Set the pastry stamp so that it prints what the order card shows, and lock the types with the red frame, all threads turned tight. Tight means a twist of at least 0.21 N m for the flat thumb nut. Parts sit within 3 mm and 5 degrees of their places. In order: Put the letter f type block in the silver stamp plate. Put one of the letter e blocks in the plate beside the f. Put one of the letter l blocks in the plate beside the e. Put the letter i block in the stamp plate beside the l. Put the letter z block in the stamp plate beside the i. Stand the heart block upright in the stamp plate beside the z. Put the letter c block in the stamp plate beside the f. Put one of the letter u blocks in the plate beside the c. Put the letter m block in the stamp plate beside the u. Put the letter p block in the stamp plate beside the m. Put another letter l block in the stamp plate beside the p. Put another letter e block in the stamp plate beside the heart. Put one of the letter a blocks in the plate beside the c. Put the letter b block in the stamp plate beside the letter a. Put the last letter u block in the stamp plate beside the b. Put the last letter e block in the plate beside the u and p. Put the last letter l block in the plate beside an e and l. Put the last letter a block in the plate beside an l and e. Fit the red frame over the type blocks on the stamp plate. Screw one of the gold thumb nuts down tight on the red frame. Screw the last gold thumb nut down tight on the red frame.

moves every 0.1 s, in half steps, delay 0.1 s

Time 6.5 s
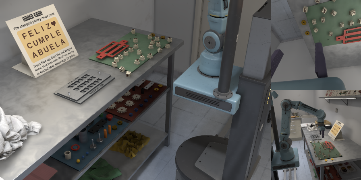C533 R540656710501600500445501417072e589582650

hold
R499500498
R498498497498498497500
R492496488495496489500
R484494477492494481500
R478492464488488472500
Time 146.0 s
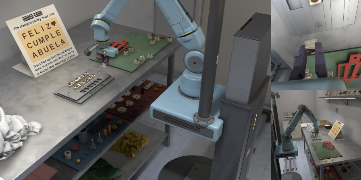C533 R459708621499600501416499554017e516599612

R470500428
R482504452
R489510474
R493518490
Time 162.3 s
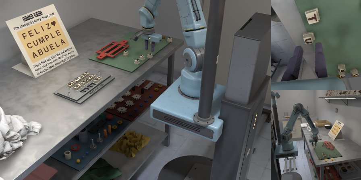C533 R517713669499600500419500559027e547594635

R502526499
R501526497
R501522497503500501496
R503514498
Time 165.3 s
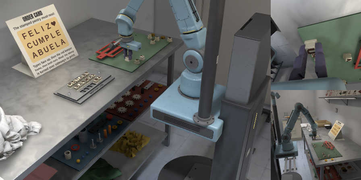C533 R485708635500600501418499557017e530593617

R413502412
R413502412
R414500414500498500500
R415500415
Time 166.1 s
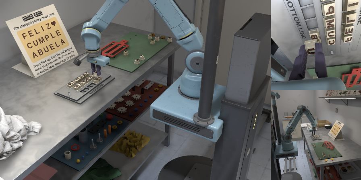C533 R450708601499600501416499554017e509602603

R490520492
R499524498
R500524500
R500518500
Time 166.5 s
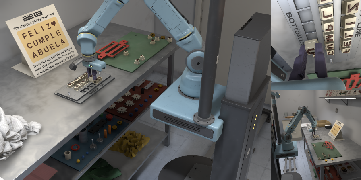C533 R448713599499600501416499554017e505605603

R500510500
hold
hold
hold
R500502500
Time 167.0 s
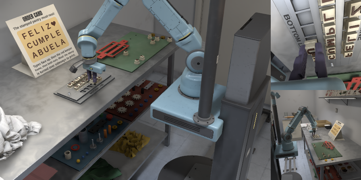C533 R448715599499600501416499554017e505605603

R501506502499500498500
R501510502
R500510500
R500510500
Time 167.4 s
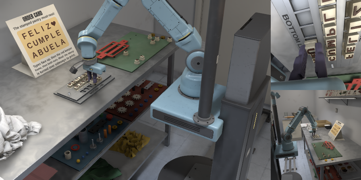C533 R448717599500600500416500554017e504606603

R500508500
R500508500
R500510500
R500508500
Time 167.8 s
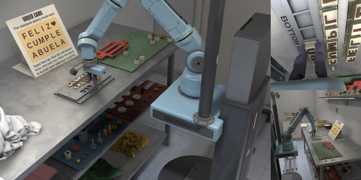C533 R448719599500600500416500554017e502607603

hold
R500500500
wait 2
R500500500500500500510
R500500500500500500506
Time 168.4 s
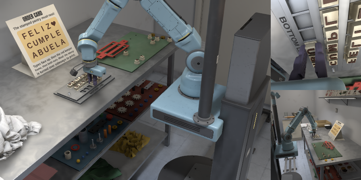C533 R448719599500600500416500554018e502607603

hold
hold
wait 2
R498490501
R497478502
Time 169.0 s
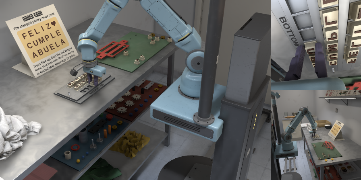C533 R448718600500600500416500554023e503607603

R498466504
R505462507
R518470519500502500500
R533480538500504500504
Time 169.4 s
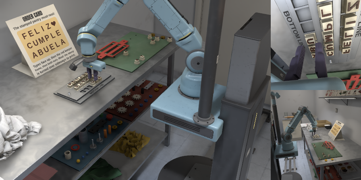C533 R449711602500600500416499555023e508603604

R552492561500506500500
R569498579500508500500
R577500590500508500500
R579498596500510500500e553480549
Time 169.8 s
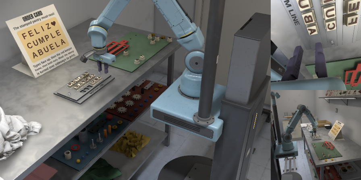C533 R463710617499600500419499559027e517598610

R581500600500510500500
R584500600500510500500
R580500595500510500500
R580500598500510500500
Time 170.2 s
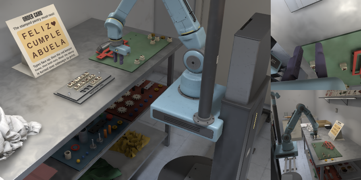C533 R481710639499600500424499565027e528595620

R581500600499510498500
R581500600500510500500
R580500598500510500500
R580500598502510499500
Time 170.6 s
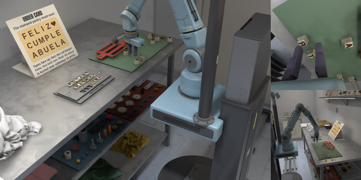C533 R499710661499600499429500570027e538594629

R580500598502510499500e543506545
R581500597500510500500
R582500599500510500500
R580500598500510500500
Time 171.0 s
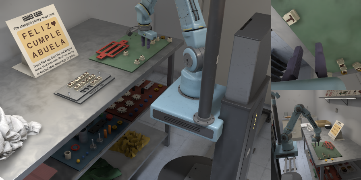C533 R519710685499600500435500576027e547596640

R580500598500510500500
R581502600500510500500
R579500597502508499500
R577500595502508499500e540528548
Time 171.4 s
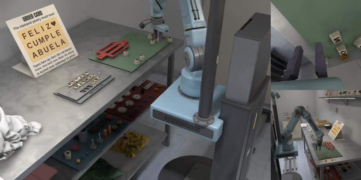C533 R537710706499600500440500580027e555601650

R571502585500508500500e539528546
R558504570500508500500e530526537
R537506547
R520508525
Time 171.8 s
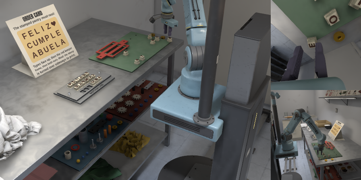C533 R548711719499600499444500583027e562607659

R510506510
R502504503
R500502500500502500500
hold
